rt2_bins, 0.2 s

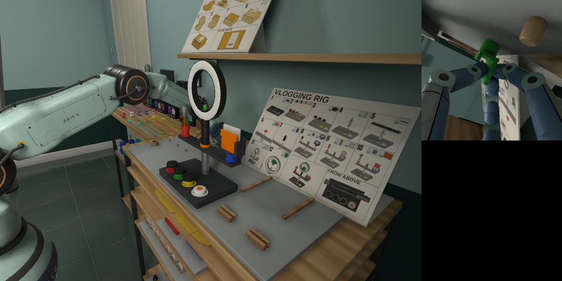R 586 192 873, 27 -82 -50, 95 31 0, 6, tips 0 -13 147, 7 5 147, -9 6 147. Base. Camera 281 -512 1195, 30 89 -35, 95 -32 1

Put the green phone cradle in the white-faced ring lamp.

0 128 128 128 128 128 128 255 128 136 124 122 124 123 137 122 123 128 128 128
